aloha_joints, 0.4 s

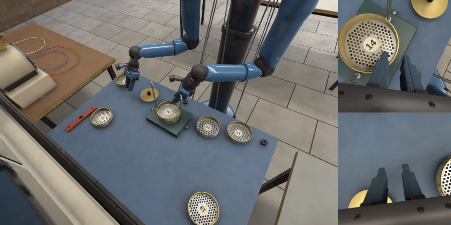R joints 41 -10 106 13 -70 153, 406 -434 79, 47 -12 -88, -26 -97 -1, 28. L joints -41 -4 109 15 -79 150, 359 -105 130, 16 -47 -87, -95 -32 0, 24. Torso joints 738. Base. Camera 824 241 800, -44 -39 -81, -58 81 -8
[-0.723, -0.077, 1.909, 0.255, -1.378, 2.625, 0.26, 0.712, -0.175, 1.851, 0.230, -1.228, 2.668, 0.30, 0.738, 0.000, 0.000, 0.000]

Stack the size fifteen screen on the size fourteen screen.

[-0.576, -0.298, 2.043, 0.249, -1.281, 2.635, 0.26, 0.895, -0.122, 1.794, 0.196, -1.236, 2.712, 0.30, 0.738, 0.000, 0.000, 0.000]
